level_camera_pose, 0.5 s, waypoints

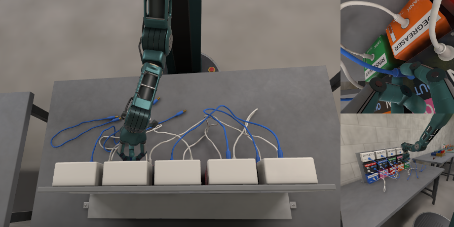R -244 870 140, -25 78 -58, 23 -53 -82, 20, tips 0 29 106, 13 7 152, -10 6 151. Base. Camera 1799, -11 94 32, 99 11 0
R439718285475578442523447418020t500500500i500500500m500500500 B500500500

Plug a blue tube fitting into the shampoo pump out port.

R439718284475578442523447418017i478487485m519488487
